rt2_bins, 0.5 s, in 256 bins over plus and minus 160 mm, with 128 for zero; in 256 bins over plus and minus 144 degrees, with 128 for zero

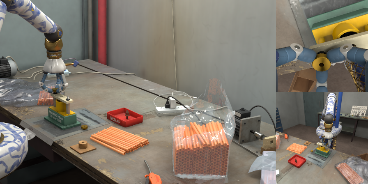R 483 251 120, 0 0 -100, -72 -69 0, 20, tips 0 -18 131, 15 8 131, -16 9 132. Base. Camera -387 -1312 718, 61 72 -32, 77 -64 2

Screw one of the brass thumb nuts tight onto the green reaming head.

0 128 128 130 128 128 144 211 128 122 130 134 130 131 120 133 133 128 128 128
